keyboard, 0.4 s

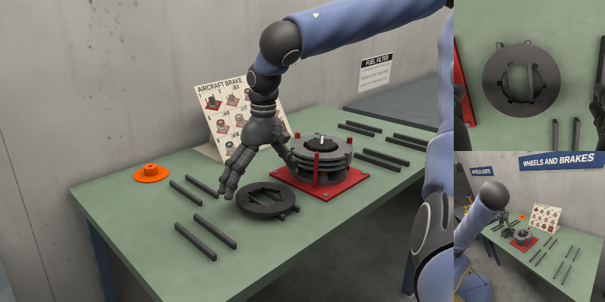R 69 437 788, -3 100 -2, -85 -3 -53, 152, tips 0 -106 168, 15 105 169, -15 105 169. Base. Camera 513, -2 41 91, 100 4 0

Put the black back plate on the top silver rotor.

> d1 f37 w2
